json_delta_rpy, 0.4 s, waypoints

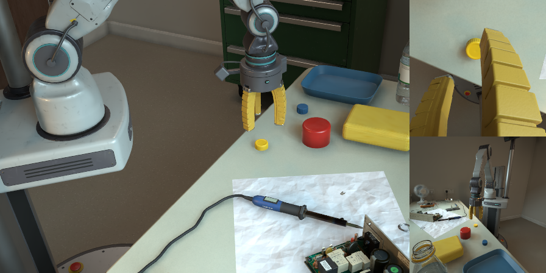R 462 -10 75, 0 0 -100, 0 -100 0, 57. Camera 203 -929 701, 11 82 -57, 98 -19 -9

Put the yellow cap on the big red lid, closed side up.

{"arm": {"position": {"x": 0.3, "y": 1.1, "z": -3.7}, "rotation": {"roll": 0.0, "pitch": -0.2, "yaw": 0.0}, "grip": 0.55}}
